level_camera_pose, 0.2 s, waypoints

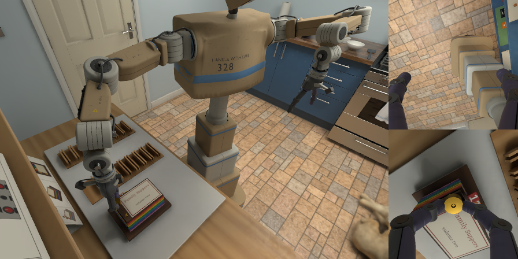R -243 662 363, 0 100 0, -24 0 97, 22, tips 0 -19 146, 0 19 146. L 499 520 760, -2 100 2, -88 -1 -47, 126, tips 0 72 146, 0 -71 147. Base. Camera 786, 2 67 74, 100 -4 0
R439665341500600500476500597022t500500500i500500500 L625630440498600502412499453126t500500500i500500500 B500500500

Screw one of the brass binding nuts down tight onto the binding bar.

R439665341500600500525500597007t500518493i500476490
